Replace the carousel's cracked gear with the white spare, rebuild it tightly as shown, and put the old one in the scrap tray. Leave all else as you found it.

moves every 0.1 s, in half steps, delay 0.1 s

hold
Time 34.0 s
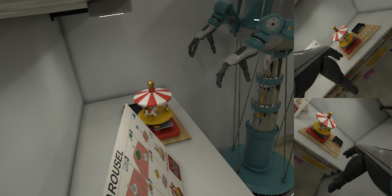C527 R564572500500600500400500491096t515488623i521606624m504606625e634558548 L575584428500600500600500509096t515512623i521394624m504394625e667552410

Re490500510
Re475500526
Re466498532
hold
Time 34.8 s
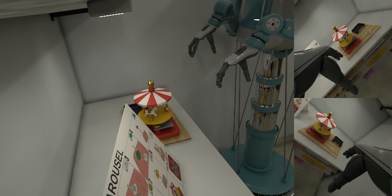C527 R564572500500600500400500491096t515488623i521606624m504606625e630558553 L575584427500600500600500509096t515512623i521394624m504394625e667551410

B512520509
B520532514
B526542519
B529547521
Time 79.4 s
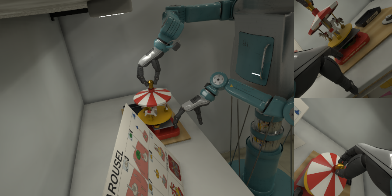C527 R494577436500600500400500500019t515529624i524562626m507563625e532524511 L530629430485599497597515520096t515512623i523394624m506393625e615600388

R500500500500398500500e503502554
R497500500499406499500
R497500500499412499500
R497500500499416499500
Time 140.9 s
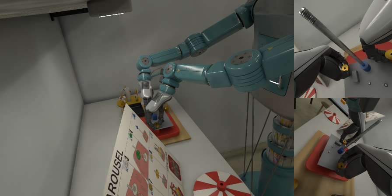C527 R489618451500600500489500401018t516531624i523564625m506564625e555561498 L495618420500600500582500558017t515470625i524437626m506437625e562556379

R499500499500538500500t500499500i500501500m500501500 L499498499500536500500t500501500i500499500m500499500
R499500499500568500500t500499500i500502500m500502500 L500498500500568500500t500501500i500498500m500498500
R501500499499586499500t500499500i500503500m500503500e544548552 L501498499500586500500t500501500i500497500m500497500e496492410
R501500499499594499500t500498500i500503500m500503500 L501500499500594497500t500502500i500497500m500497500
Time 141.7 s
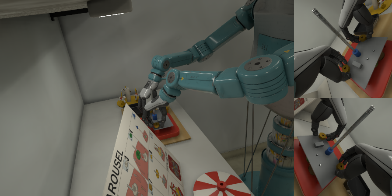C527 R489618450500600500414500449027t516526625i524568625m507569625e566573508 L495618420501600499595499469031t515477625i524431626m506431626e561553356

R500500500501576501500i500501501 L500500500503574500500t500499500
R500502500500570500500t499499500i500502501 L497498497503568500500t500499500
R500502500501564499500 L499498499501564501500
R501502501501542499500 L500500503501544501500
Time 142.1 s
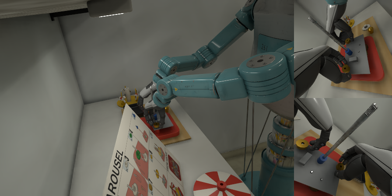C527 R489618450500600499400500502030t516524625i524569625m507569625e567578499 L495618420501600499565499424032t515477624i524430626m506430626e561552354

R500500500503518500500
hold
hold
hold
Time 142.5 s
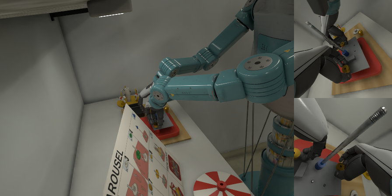C527 R489618450500600500402500522031t516524625i524570626m507569625e567579494 L495618420500600500549500413031t515477624i524430626m506430626e561553357

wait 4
Rt500506500i500494500m500496501 Lt500495500i500507499m501505499
R500500500499498499500t500512500i500489500m500490501 Lt500490500i500513499m501511499
Rt500512500i500488500m500488500 Lt500489500m500512500
R499500501500494500500t500504499i500498499m500498499 L500500500500494500500t500493500i499503500m500504500
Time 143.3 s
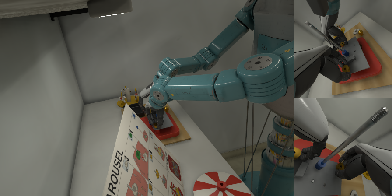C527 R489618450500600500402500521021t516529625i524565626m507566626e567579494 L495618420500600500549500413022t515473624i524436625m507435625e561553357

R501502501500472500500t500508497i499498498m499498497 L501502499499470499500t500497499m499500499
R501502501500446500500t500513495i499497498m499497497 L503504497499446499500t501492497i498503499m500501498
R500500500500434500500 L503502500500434500500t502489496i499506497m500505497e505506480
R499500501500424500500i499494498m500494498 L501502501500424500500i499507498e513528496
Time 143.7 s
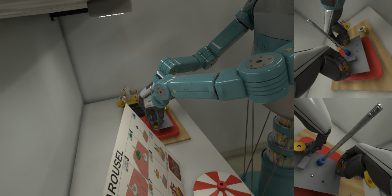C527 R489618450500600500400500501018t516531624i524563625m506564625e567579499 L495618420501600499566499425019t514471625i524437626m506436625e561551354

R499500501500412500500 L500502500500412500500i499507498
R499498501497406500500 L500500500501406501500
R499498501497406500500e472456520 L500500500501404501500t503491498
R499500501500406500500 L500500500500404500500
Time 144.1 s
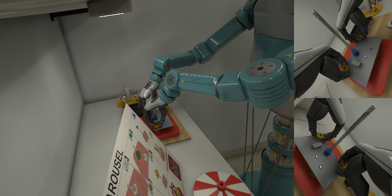C527 R489618450501600501418501443017t516531624i524563625m506564625e565573508 L495618420500600500597500475018t514470624i524437626m507437625e562556356

R499500501500408500500 L500500500500406500500e497504583
R497498500499410499500 L501500501499410499500e494488592
R499498499497424500500 L501500501499424499500
R499498499497456500500 L503500500499456499500
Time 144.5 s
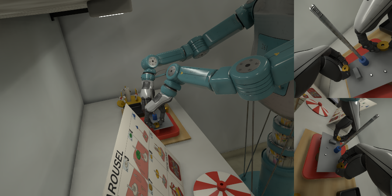C527 R489618451500600501470501405017t516531624i524563625m506564625e557564503 L495618420500600501591500541018t515470624i524438626m507437625e562557372

R500498497
R500498497
hold
Rt499507498i499497499m500497499 Lt501494499i499504499m500503499
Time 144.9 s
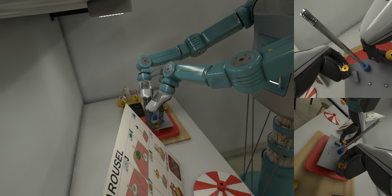C527 R489618451500600500489500401017t516531624i524563625m506564625e554561497 L495618420500600500581500558018t515470624i524438626m507437625e562557379

Rt500501500i500499500m500499500 L501500501500502500500t500499500i500501500m500501500
R499498499500514500500t500499500i500501500m500501500 L500500500500514500500t500501500i500499500m500499500
R500500500503548500500t500499500i500502500m500502500 L500500500500546500500t500502500i500499500m500499500e494498444
R500502500501576501500t500499500i500503500m500503500 L500500500500574500500t500502500i500498500m500498500
R503500500499588501500t500498500i500503500m500503500 L500500500501588499500t500503500i500497500m500497500
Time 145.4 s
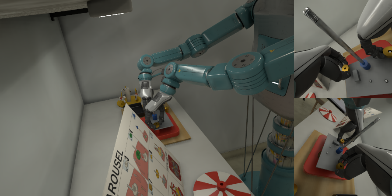C527 R489618450500600501474501403021t516528625i524564625m506565625e557563502 L495618420500600500589500545021t515472624i525436626m507436625e562557374

R501500499497592500500t500496500i500504500m500503500e537536534 L501502499501592499500t500504500i500494500m500495500
R501500499497592500500 L501500499500592500500t500503500
R499500499499588501500t499498500m500502500 L500500500501588499500e498474451
R500500500500584500500t499499500i500501500 L499500499501584499500i499499499
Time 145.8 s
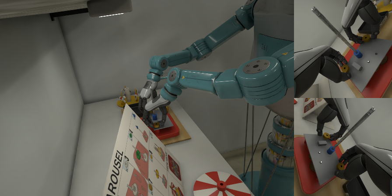C527 R489618450500600500421500439028t516525625i524568625m506568625e564571510 L495618420500600499598500481030t515476624i525431626m507431625e562555357

R499500501500580500500i500501500 L497498497501580499500
R500500500500576500500 L497498497501574499500
R500500500500572500500 L496498499501568501500
R500502500501562499500 L499500501501560501500
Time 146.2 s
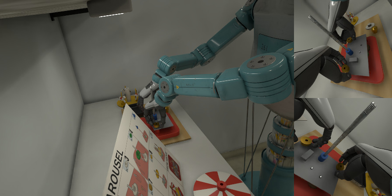C527 R489618450500600500400500493030t516524625i524569625m506569625e566576503 L495618420501600499571499430031t515476624i524430625m507430625e561552354

R500502500501536499500 L500500503501536501500
hold
L500500500500502500500
hold
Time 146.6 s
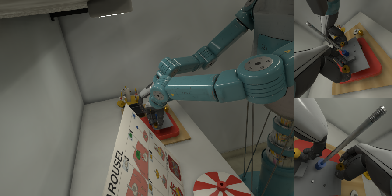C527 R489618450500600500402500522030t516524625i524570625m506570625e566578496 L495618420500600500549500413031t515476624i524430625m507430625e561553357

hold
Rt500505500i500497500m500496500 Lt500496500i500503500m500504500
Rt500510500i500491500m500491500 Lt500490500i500508500m500510500
R500500500500498500500t500512500i500489500m500488500 L500500500500498500500t500488500i500511500m500512500
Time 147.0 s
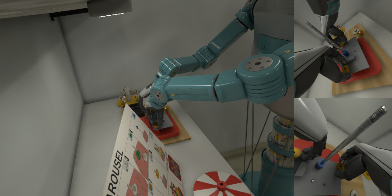C527 R489618450500600500402500521029t516525625i524569625m506569625e566578496 L495618420500600500549500413030t515476624i524431625m507431625e561553357

R500500500500494500500t500502500i500492500m500495500 L500502500500494500500t500495500i500510500m500505500
R500500500500472500500t500503499i499500500m500498499 L500502497499472499500t501497499i500498500m499501499
R501502499500446500500t500509497i499499499m500497498 L500502497499446499500t501492497i499498499m499503497
R501502499500432500500t500514496i499497498m500495497 L501502499500432500500t502487496i499501498m499505497
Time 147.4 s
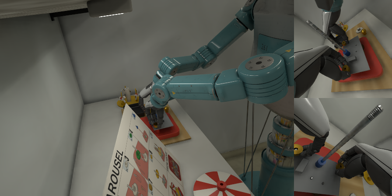C527 R489618450500600500400500507019t516529625i524563626m506563626e566577498 L495618420501600499561499421020t515471625i524436626m506437626e561553356

R500500500500428500500t500514496i499495498m500494497 L501502501500428500500i499505498
R500500500499424499500t500512496 L500500503500422500500t502489497i499506499m500506498
R500500500499420499500t499509497i499497499m500495498 L500498503501418501500
R500500500500414500500 L500498503501414501500
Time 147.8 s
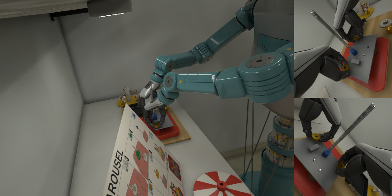C527 R489618450500600501408501461017t516531625i524563625m506564625e566574507 L495618420501600499590499457018t514469624i524436625m506437625e561551354

R500500500500408500500t499510497i500496499e469456503 L499500501500408500500e498512562
R499500501499408499500t500512497m500494498 L499500501500406500500
R499500501499410499500 L499500501499408501500
R500500500499414499500i499495499 L500500500500414500500
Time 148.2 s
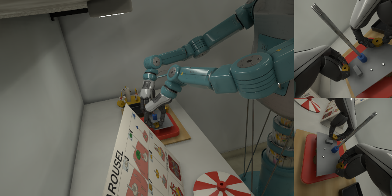C527 R489618451500600501457501410018t516531624i524563625m506564625e560566508 L495618420500600501596499528018t514470624i523436625m506438625e561554365

R501498499497442500500 L501498501500444500500
L501500501499478499500
hold
Rt499509498i499497499m500495498
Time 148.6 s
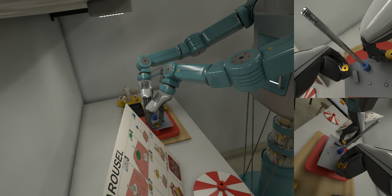C527 R489618451500600499489499401018t516531624i524563625m506564626e554560498 L495618420500600501582500558018t514470624i523436625m506438625e562555378

R500500497t499507498i499498499m500496498 L500500500t503491498i500504499m500504499
Rt500503500i500499500m500499500 Lt501496499i500502499m500502499
R500500500500504500500t500500499i500501500m500501500 L500500500500504500500t500501500i500499500m500499500
R500500500503532500500t500499500m500502500 L499500501500532500500t500501500m500499500e494496460
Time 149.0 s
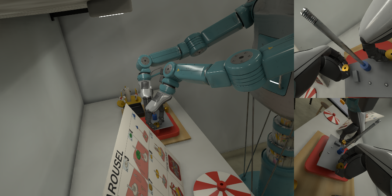C527 R489618450500600500489500401019t516530625i524563625m506563625e554560498 L495618420500600500582499558018t514470624i524436625m506437625e562555379

R500502500503566500500i500502500m500502500 L500500500500566500500t500502500i500498500m500498500
R501500499500586500500t500498500i500503500m500503500e546552556 L500500500500586500500t500502500i500498500m500498500
R501500499497594500500t500496500i500506500m500505500 L500500500500594500500t500505500i500495500m500494500
R500500500499596501500t500495500e538542515 L501500499500596500500i500496500m500494500e502484426
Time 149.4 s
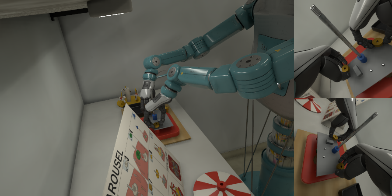C527 R489618450500600501444501417024t516527625i524566625m506567626e560567507 L495618420500600500599500512024t514473624i524434625m506435625e561555366

R500498500499592501500t500497500i500503500m500502500 L501500499501590499500t501503500m500496500
R500498500499586501500 L500500497501584499500m500499500e497474463
R499500501500582500500 L499500499501580499500t501500500
R499502501500576500500 L496498499501574499500
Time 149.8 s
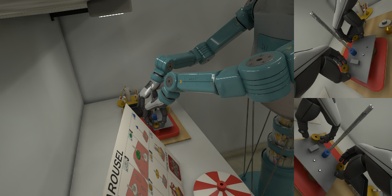C527 R489617450500600500408500462031t516524625i524570625m506570626e566575507 L496618420501600499590499456031t514476624i524430625m506430626e561551354

R500502500501570499500 L497500497501568499500
R501502499501566499500 L499500499501566501500
R501500499501546499500 L500500500501546501500
L500500503
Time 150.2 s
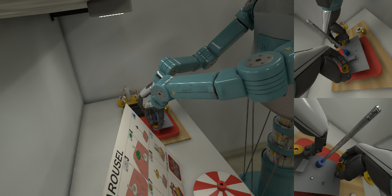C527 R489617450500600499402500517031t516524625i524570625m506570626e567578497 L495618420500600500553500415031t515476624i524430625m506430625e561551356

L501500501500504500500
R500502500501500501500
hold
hold
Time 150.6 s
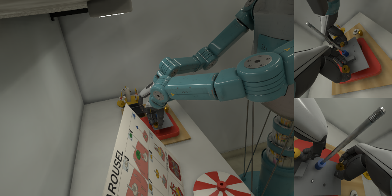C527 R489618450500600500402500521031t516524625i524570625m506570626e567579495 L495618420500600500549500413031t515476624i524430625m506430625e561552357

Rt500503500i500498500m500498500 Lt500498500i500502500m500502500
Rt500509500i500492500m500492500 L497500500t500492500i500507500m500508500
R500500500499498499500t499513500i500488500m500487500 L497500500500498500500t500488500i500512500m500512500
R500500500499494499500t500503499i500499499m500498499 L500500500500494500500t500498500i500502500m500501500
R500500500500470500500t500506498i499500499m500498498 L500500500499470499500t501495498i500501499m500500498
